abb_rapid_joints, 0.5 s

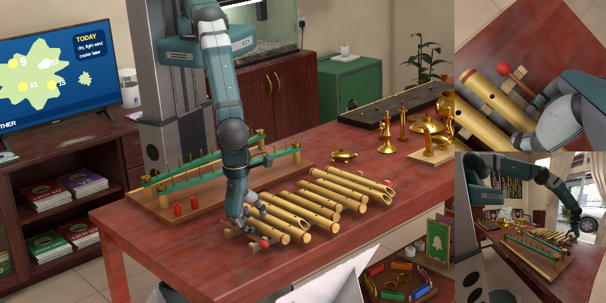R joints 43 86 46 48 61, 541 -402 823, 15 58 -80, -20 -77 -60, 19, tips 15 23 124, 15 70 126, 7 43 74. Torso joints 801. Base. Camera 1426 -1499 1551, -61 70 -36, 77 63 -10
MoveAbsJ [43.3,86.3,46.0,47.8,61.4], vmax, fine, tool0;
g_MoveTo 18.6;
Set_thumb [15.2,23.3,124.2];
Set_index [15.4,70.4,125.6];
Set_middle [6.7,43.4,73.8];
Set_torso [800.8];
Set_base [0.0,0.0,0.0];

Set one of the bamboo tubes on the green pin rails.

MoveAbsJ [43.3,87.8,44.5,47.7,61.4], vmax, fine, tool0;
g_MoveTo 14.4;
Set_thumb [15.2,27.3,124.2];
Set_index [15.5,65.1,125.4];
Set_middle [6.6,43.4,73.9];
